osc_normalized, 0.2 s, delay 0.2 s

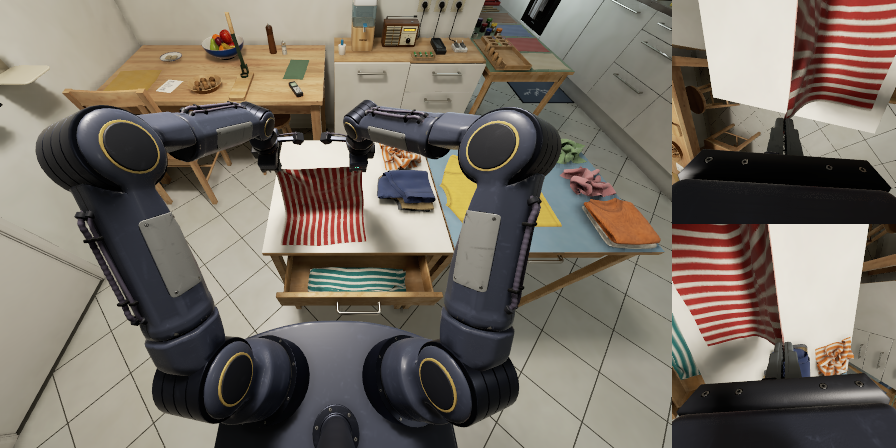R 624 -61 1034, 36 0 -93, 93 0 36, 2. L 623 182 1033, 35 0 -93, -93 0 -35, 2. Base. Head 0 56. Camera 46 0 1572, 56 0 -83, 0 -100 0

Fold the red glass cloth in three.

[0.036, 0.001, -0.039, 0.000, 0.008, 0.000, 1.00, 0.037, 0.000, -0.039, 0.000, 0.015, -0.002, 1.00, 0.000, 0.000, 0.000, 0.000, 0.000]
